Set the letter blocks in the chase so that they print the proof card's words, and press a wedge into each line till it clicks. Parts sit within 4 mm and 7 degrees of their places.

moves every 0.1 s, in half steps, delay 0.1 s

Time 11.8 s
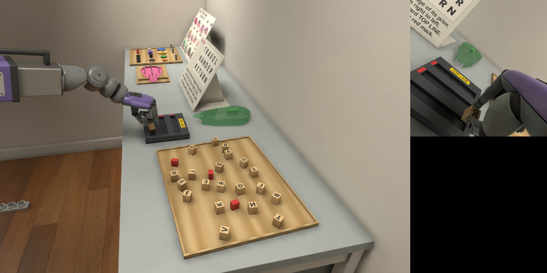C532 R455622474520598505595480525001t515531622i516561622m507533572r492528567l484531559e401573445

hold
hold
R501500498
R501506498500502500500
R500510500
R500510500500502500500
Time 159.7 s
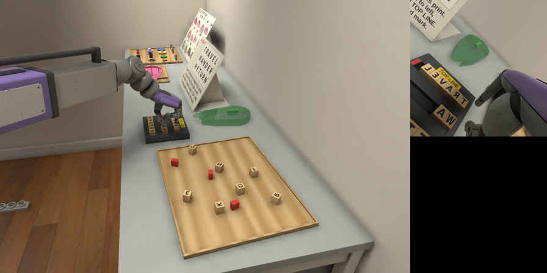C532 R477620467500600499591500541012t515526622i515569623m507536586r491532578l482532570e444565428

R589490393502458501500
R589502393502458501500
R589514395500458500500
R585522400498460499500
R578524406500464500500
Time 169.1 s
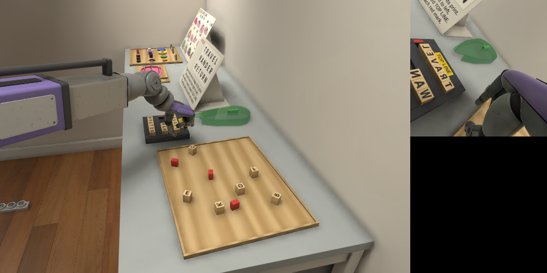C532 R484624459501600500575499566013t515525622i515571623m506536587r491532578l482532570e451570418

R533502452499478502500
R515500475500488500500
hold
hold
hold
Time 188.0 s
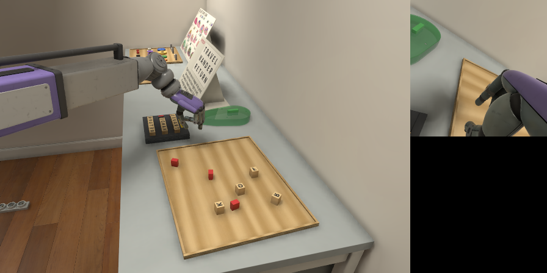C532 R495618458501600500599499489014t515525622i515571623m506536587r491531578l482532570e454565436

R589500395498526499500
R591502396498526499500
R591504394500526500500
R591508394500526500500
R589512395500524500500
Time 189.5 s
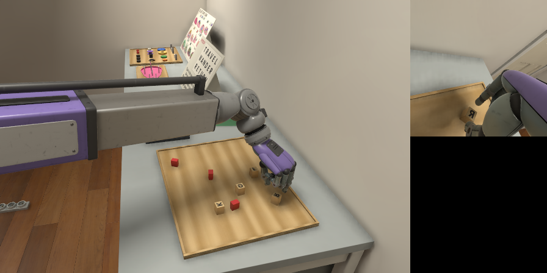C532 R549625397500600500581500441014t515525622i515571623m506536587r491531578l482532570e504571397

hold
hold
R498498499
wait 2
R501516490502502501500
R505532480502506501500t500504500i500497500
R506532483t500505500i500496500
R503518492i500496500
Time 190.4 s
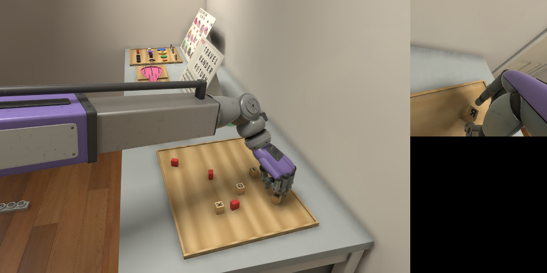C532 R550630395500600500579500439011t515526622i515570623m506536587r491531578l482532570e505575396

R499508497t500504500i500495499
R499502497t500504500i500495499
hold
Rt500499500i500504501
Rt500504498i500501500m500500499r500500498l501500499
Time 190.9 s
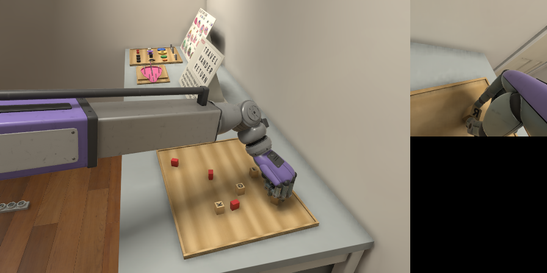C532 R550632395500600500579500439004t515531622i516564622m506536587r491531578l482532570e505576396

Rt501507498i501497500m500498496r500499496l501499496
Rt501507498i501494499l502499496
Rm500498496r500499496l502499496
Rt500505499i500494499m500498496r500499496l501500496
R498484499m500498496r500499496l501499496
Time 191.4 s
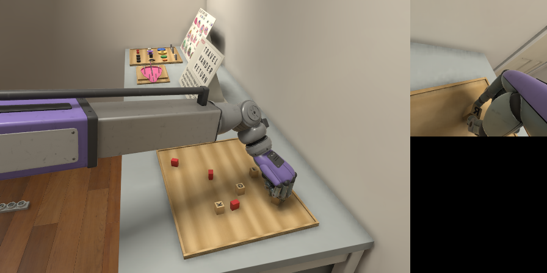C532 R550632395500600500579500439001t516534621i516565623m506534583r492530574l483531565e505576396

R498460499m500499496r500499496l501500497
R485444514499496497500t500506498i501493499m500499496r500499496l501500497
R463440540499490497500
R441450569498482495500t501507498m500499496r500499496l500500498
R423470590498478495500
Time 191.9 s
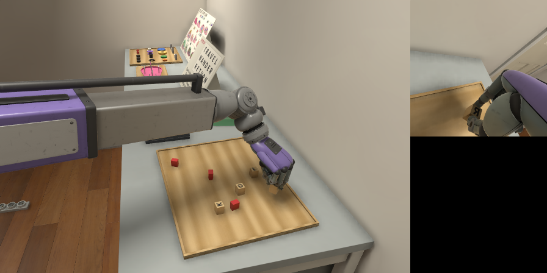C532 R545621401501600500582499443000t515533621i515564622m506532577r492529570l484531560e497567401

R413486601498476495500
R410494602498476495500t501508498m500501498r500500498
R410494602498476495500
R413496601498476495500
R412496603500474494500
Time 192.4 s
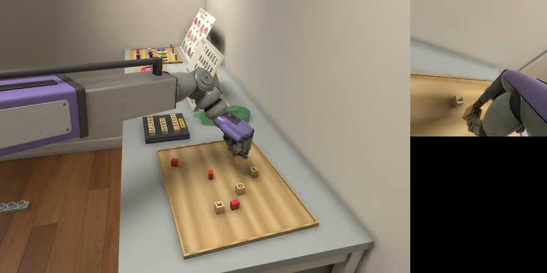C532 R525618424507600497591493459000t515533622i516564622m506533574r492528568l483531559e478566415

R409498604500474494500
R410498602500474494500
R410498602500476494500
R413498601502476494500
R413498601501474496500
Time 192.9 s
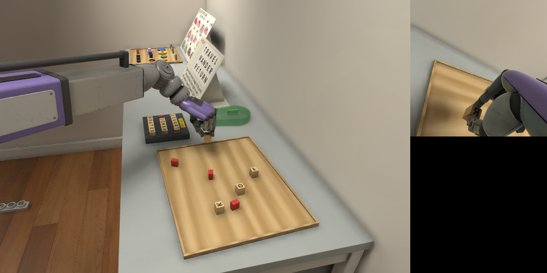C532 R500618454514599498597486483000t515533622i516564622m506533573r492528567l483531559e450568436

R413498599499474496500
R411500599500476494500
R410500602502476494500
R413500601502474494500
R414502597502474494500
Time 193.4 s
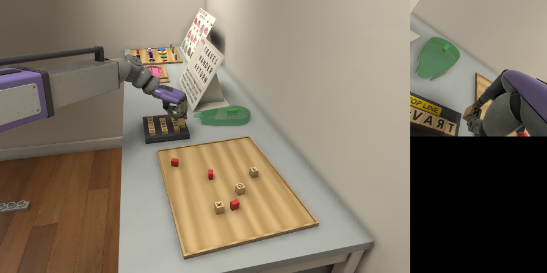C532 R477618481520598502598480505000t515533622i516564622m506533573r492528567l483531559e429570453

R418506590504476495500
R434512575503482497500
R455520552503486497500
R476520528503492499500
hold
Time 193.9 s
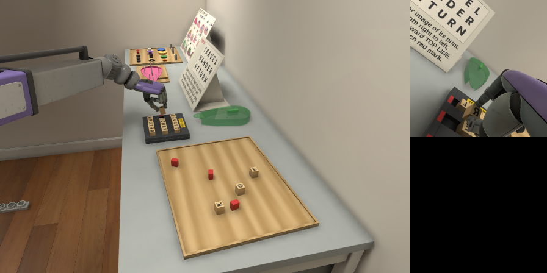C532 R460621500523597506595476520000t515533622i516564622m506533573r492528567l483531559e417574463

R498500499
hold
R501498498
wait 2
R501498496
hold
R501496496
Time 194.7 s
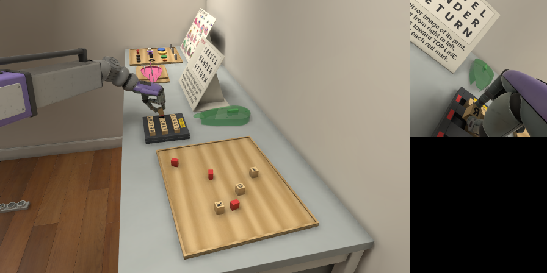C532 R459622501523597507595476521000t515533622i516564622m506533573r492528567l483531559e416576464

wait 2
R501498498
hold
R501502498
R501508498499500502500
R501510498
R503510499499500502500
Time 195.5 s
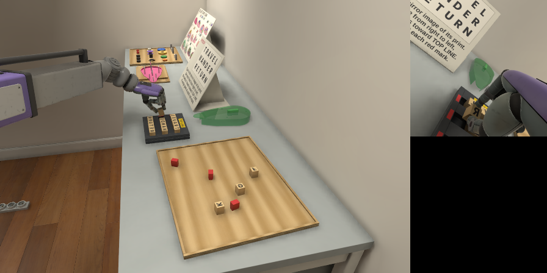C532 R459623501523597507595477521000t515533622i516564622m506533573r492528567l483531559e417576464

R503510499
R501510498499500502500
R499508497
R499508497t501509497m500500499r500501498
R499506497
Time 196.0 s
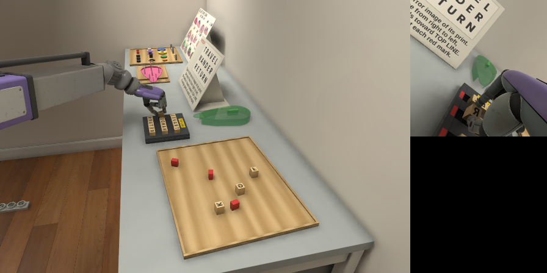C532 R460627501521598506595478522000t515533622i516564622m506533573r492528567l483531559e417579464

R497504497
R495500496
R497500497499500502500r499500497
R503502499497500514500
R508504501494500523500
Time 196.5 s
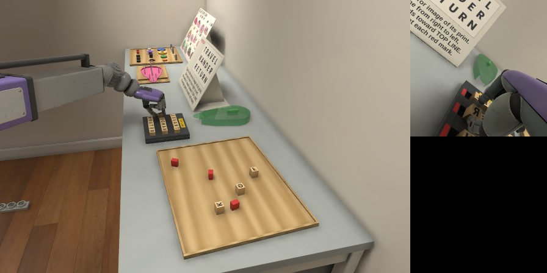C532 R459628501520598505595479522000t515534622i516564623m507533573r492529566l483531559e418579465

R510504501493500525500
R509504499495500521500
R507504492497500514500
R504502489
hold
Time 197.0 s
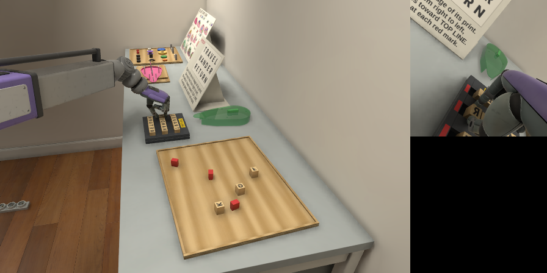C532 R461630501503600501597497522000t515534622i516564623m507533573r492529566l483531558e426576466

R501500496
hold
hold
hold
Rt500504499i500497500r500500499
Rt499500500i499500500r500500501l500500501
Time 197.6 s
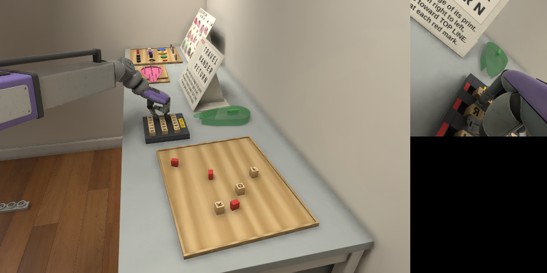C532 R461631500503600501597497522000t515534622i516564623m507533573r492529566l483531558e426576466

Rt500499500i500501500r500500499l500500499
Ri500501500r500500499l501500500
Rt500499500i500501500r500500499l501500500
Ri500501500
Rt500495500i500505501m500500501r500500501l500500501
Rt500495500m500501507r499501505l500499504
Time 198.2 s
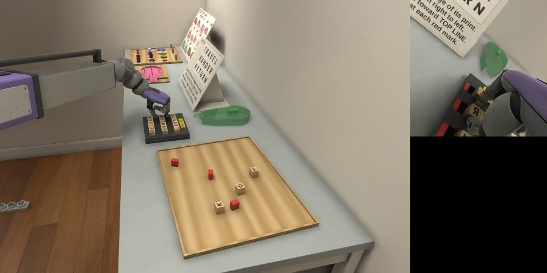C532 R461631500503600501597497522003t515532622i515566623m507533573r492529566l483530558e426576466

Ri500503500m500502506r499501506l500501508
Ri499500500m500502510l500501506
Rt500499500m500502507r500501503l500501504
Ri500499500r500501503l500501502
R499484496m500501503r500501503l500501502
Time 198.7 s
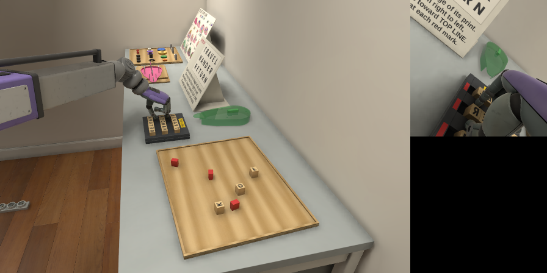C532 R461631500503600501597497522011t515527622i515570623m507535584r491530573l482531565e426576466

R501462492m500501503r500501503l500501502
R514450471r500501503l500501505
R535450436500496500500
R550462403500494500500
R558472387500492500500
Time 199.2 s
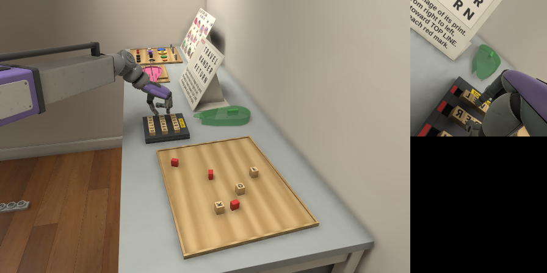C532 R466622492503600501597497524011t515526622i515569623m507536587r491532578l482532570e431568454

R562482382499492502500
R564488380499494502500
R564492380500494500500
R562494380498492499500
R562496380498492499500
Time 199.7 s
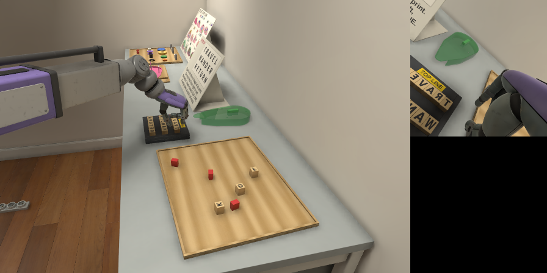C532 R482618461502600502595498530011t515526622i515569623m507536587r491532579l482532570e445565424

R562496382500494500500
R562498380499494502500
R562502380497494501500
R564506380498492499500
R563508382500492500500
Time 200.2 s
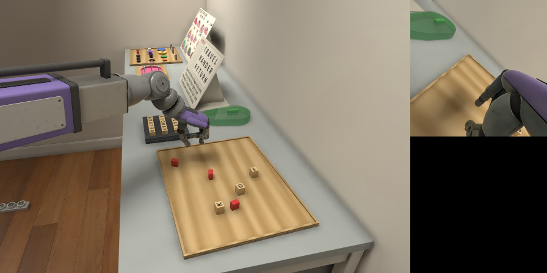C532 R499618431501600501593499537011t515526622i515569623m507536587r491532579l482532570e458565395

R562512382500494500500
R562514380498494499500
R560516385498494499500
R556520392498494499500
R546520410498494499500
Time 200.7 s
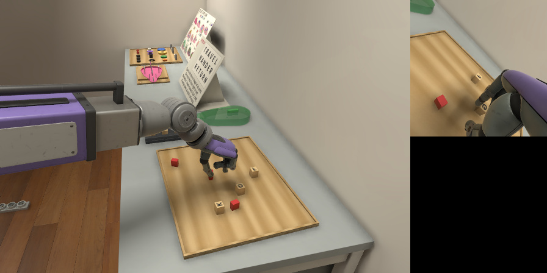C532 R515622401500600501590499543011t515526622i515569623m507536587r491532579l482532570e472568370

R533514433
R521508458500498500500
R509504480
hold
hold
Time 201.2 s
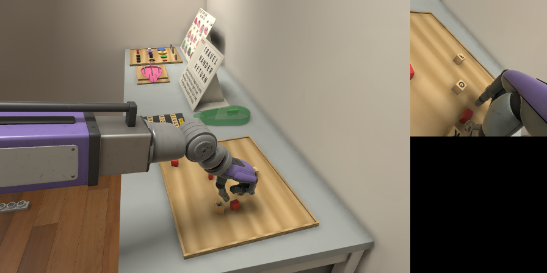C532 R522626388500600501589500545011t515526622i515569623m507536587r491532579l482532570e476570361

R500498500
hold
hold
R498498499
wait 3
R502518501t500504500i500495499
R506536502497498501500t500505500i500494499
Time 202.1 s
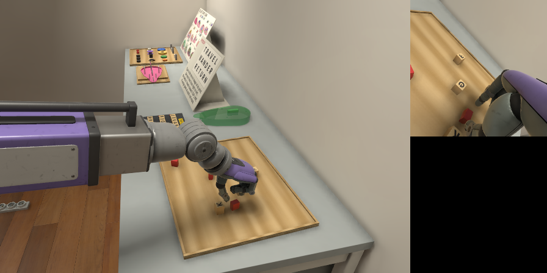C532 R522627389500600500589500545010t515527622i515568623m507536587r491532579l482532570e477571362

R504536501t500505500
R502520501t500505500i500500501
Rt500499500i500503501
R499502497t500503499i500501500m500500499r500499498
R499500497t501509497i501494499m500498496r500499496l501499497
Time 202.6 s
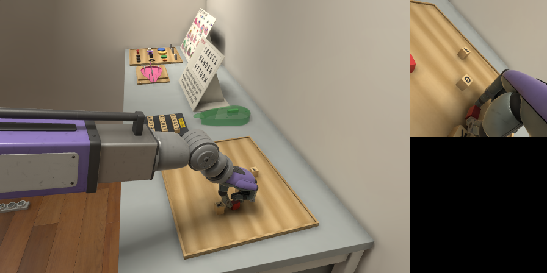C532 R522632389500600499589501546005t515531622i515566623m507536587r491532578l482532570e478575362

Ri501493499l501499496
Rm500498496r500499496l502499496
Rt500506499i501493499m500498496r500499496l502499496
Ri501492499m500498496r500499496l501499496
Rt500507498m500499496r500499496
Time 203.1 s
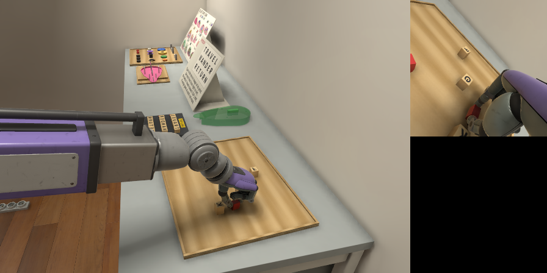C532 R522632389500600499589501546000t515533622i516564623m507533581r492530573l484530564e478575362

Ri501494499m500499496r500499496l501500497
R500486500i500495499m500499496r500499496
R500460500
R490442518501502498500m500500497r500499496l500501499
R476438551503504497500
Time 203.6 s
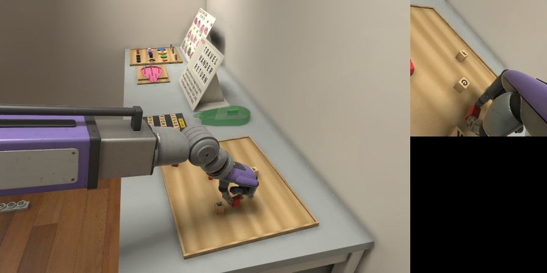C532 R522625390500600499589500546000t515533622i515564622m507532575r492529569l484530560e477570364

R460452588503504497500
R451470612502506494500m500500498r500500497
R445484625502508494500
R442492628503508492500
R442494626504506493500
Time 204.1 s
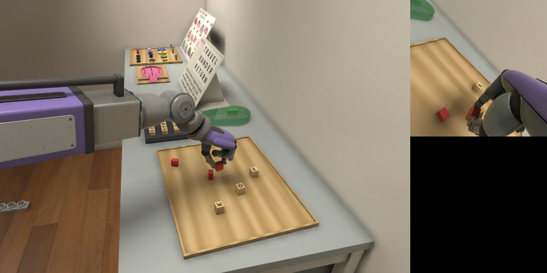C532 R509618419505600501591495540000t515533622i515564622m507532573r492528567l483531559e464565387

R442496626504506495500
R443498629504506495500
R444498627504508495500
R442498626504508493500
R442498626503506492500
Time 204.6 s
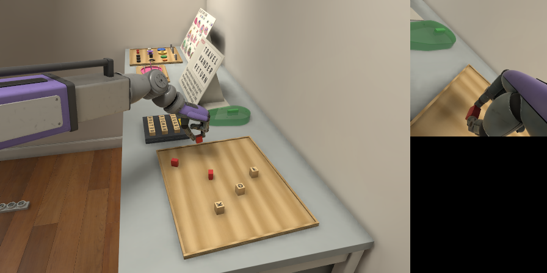C532 R494618452511599503594489534000t515533622i515564622m507532573r492528567l483531559e450567417

R442500626502506494500
R445500625502506494500
R444500627504508495500
R442500626504508495500
R443502622502506494500
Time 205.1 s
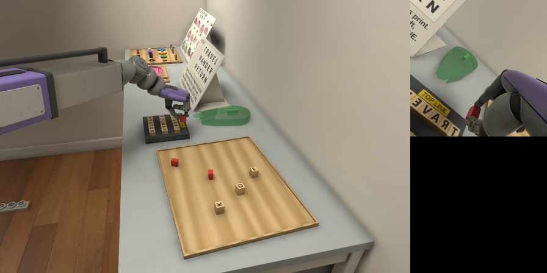C532 R479618486516599503595483527000t515533622i515564622m507532573r492528567l483531559e436569450

R449506613502506494500
R458512593502504494500
R470520564501502496500
R482520534503502499500t502508497r500501498
R494510511
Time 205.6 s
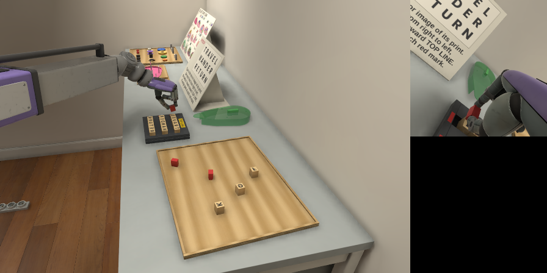C532 R470622507520598503595480524000t515534622i515564622m507532573r492528567l483531559e427573470

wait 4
R501496498
hold
hold
hold
R499498497498498499500
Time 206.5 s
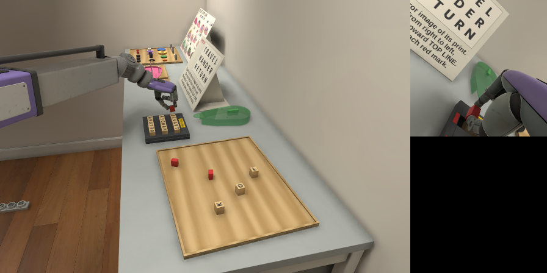C532 R470623508520598504595479523000t516534622i515564623m507532573r492529567l483531559e427575472

R499504497
R499508497499496497500
R499510497499496497500
R499510496498496499500t500508498i501494499r499500498
R501510498
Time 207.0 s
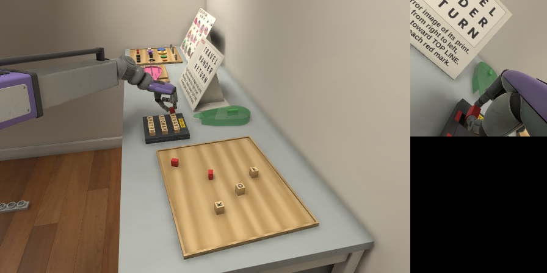C532 R469625507521598502594479526000t516534622i515564623m507532573r492529567l483531559e426577471

R501508498500498500500
R499508497
R499508496
R497506497
R497502497
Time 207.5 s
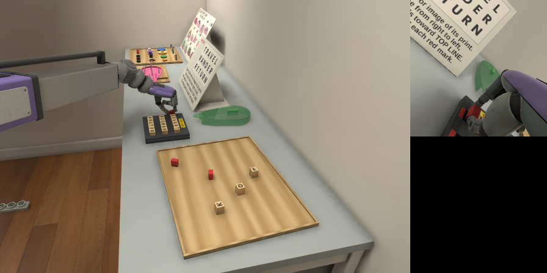C532 R469628507521598502594479527000t515534622i516564623m507532573r492529566l483531559e427579471

R495500496
R499500497499500510500
R504502499495500520500
R510504501493500525500
R510506501493500525500
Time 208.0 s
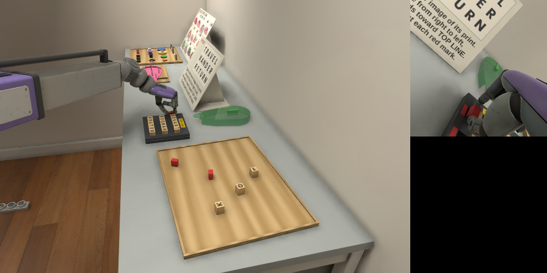C532 R469629507513599500595488527000t515534622i516565623m507532573r492529566l483531559e429578472

R506504500497500516500
R503500499500500506500
R501498496
hold
hold
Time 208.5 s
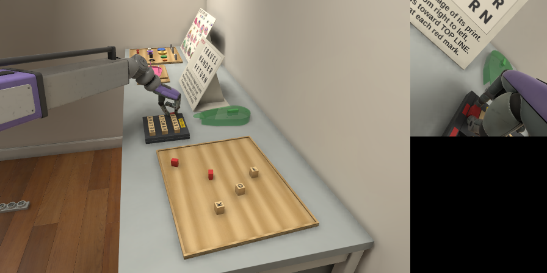C532 R470631508503600498596498528000t515534622i516565623m507532573r492529566l483531559e435576473

Rt500506498i500495499
Rt500502500i500498500r500500499l501500500
Rt500499500i501500500r500500501l499500500
Ri500501500r499500500l500500501
Rt500499500r500500499l500500501
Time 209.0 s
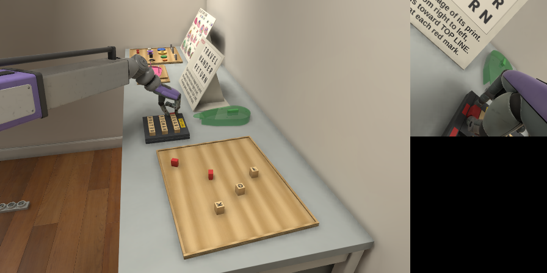C532 R470631507503600498596497528001t515533622i516566623m507532573r492529567l482531559e435576473

Ri499501500r500500499l501500500
Rt500497500i500503500
Rt500494499i500504500m500501503r500500503l500500502
Rr500502505l500501504
Rt500496500i500501500m500502510r500501506l500501508
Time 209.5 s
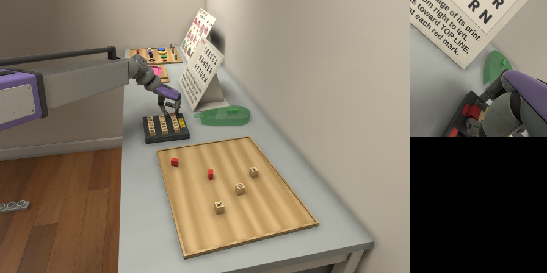C532 R470631507503600498596497528009t515528622i515569623m507533575r492529569l482531560e435576473

Rr500502505l500500504
Rm500502506l500500506
R499494497m500501503r499501503
R497476497499502504500m499502504l500500504
R493458496499502508500r500500502l500501502
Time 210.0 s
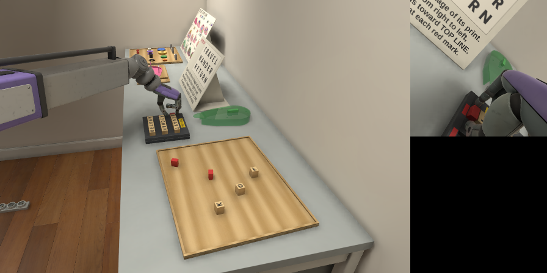C532 R470629507502600498596498527011t515526622i515569623m507535584r491531576l482531568e435575474

R480468491500504513500r500500502l500501502
R468494487501506515500l500501502
R474504489
hold
hold
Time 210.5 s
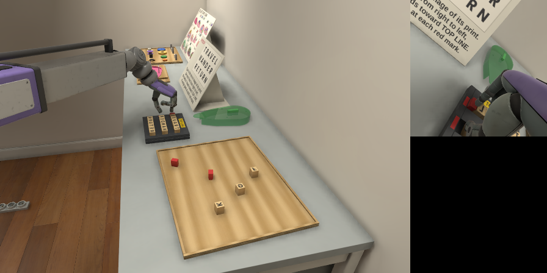C532 R465626506494600498597506524012t515526622i515569623m506536586r491531578l482532570e434571472

hold
R499498497
R496502499499500502500
R496506499
R499508497
R499506497502500501500
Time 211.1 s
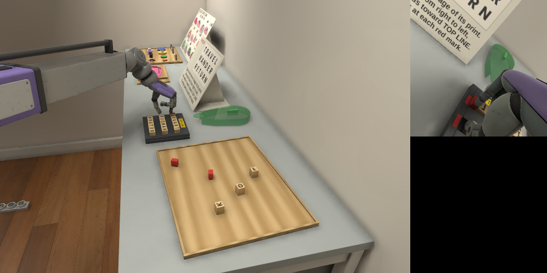C532 R464627506493600498597507524012t515526622i515569623m506536586r491531578l482532570e434571473

R499506497
R501510498
R501512496i499501500
R501514496
hold
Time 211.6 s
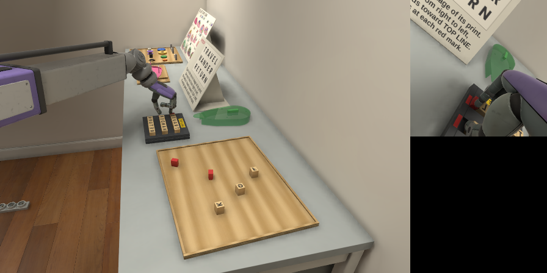C532 R464628506494600499597506524011t515526622i515568623m506536586r491531578l482532570e434572472

R499514496
Ri499502500
hold
Ri499502500
hold
R499512496t500499500i499504500
R501494490497504503500
R503472478497506501500
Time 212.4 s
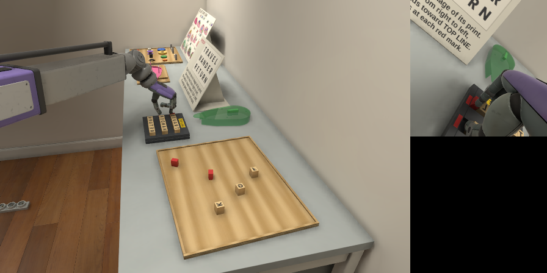C532 R464628506494600499597506524012t515525622i515569623m506537587r491531578l482532570e433572472

R511456444500512500500i500502500
R518454403500518500500
R527466365498524499500
R535482343496530499500i492504500
R531494341494532498500
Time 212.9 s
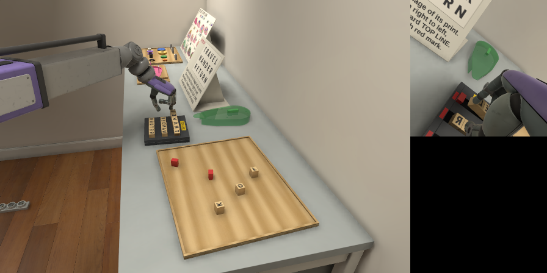C532 R466619492495600501599505515014t515525622i521572623m506537587r491531578l482532570e434564459

R529508341492532497500i490497499
R527524340494532500500i488490499
R525534341494534500500i488486499
R522542349493534502500i487482498
R517542362493532502500i488479498
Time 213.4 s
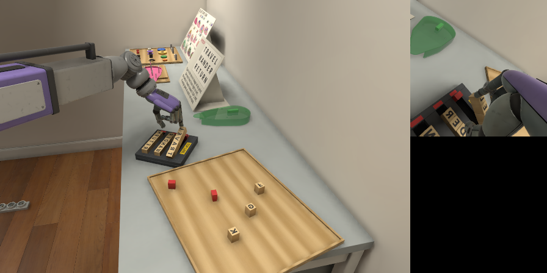C532 R476619454500600503600500492020t515525622i522583624m506537587r491531578l482532570e437566426

R510536389495526502500i491477498
R504528419495520502500i497477497
R499518453i499479497
Ri499479497
R491508489499506504500i500477496
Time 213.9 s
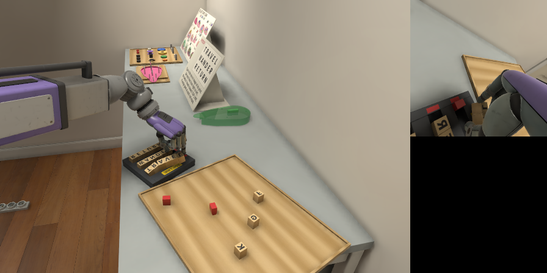C532 R480624434501600501598499478017t515525622i514577623m506537587r491531578l482532570e439569415

Ri500476496
R488506492i501474496
Ri501473495
Ri502472495
R490506492499504504500i502471494
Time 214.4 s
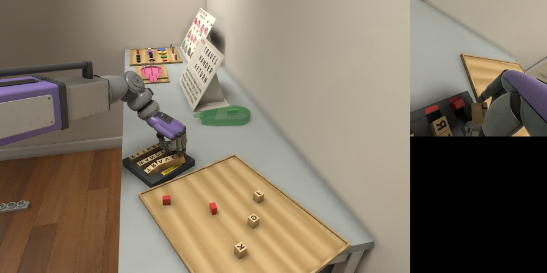C532 R480624435501600501597499478017t515525622i514577623m506537587r491531578l482532570e439569415

R489506501499512504500i503470494
R487506513499524504500i503469494
R486506529499538504500i503470493
R486506540499548504500
R486506546499552502500i501484495
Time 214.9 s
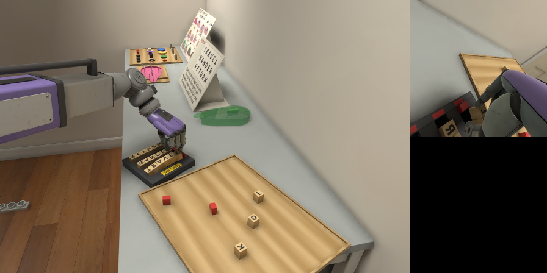C532 R479625440500600500592500461007t515525622i517556621m506537587r491531578l482532570e440570428

R492502548499550502500i499496498
R498498544500540500500i496514504
R500498532500528500500i496521506
R499498515500516500500i497520505
hold
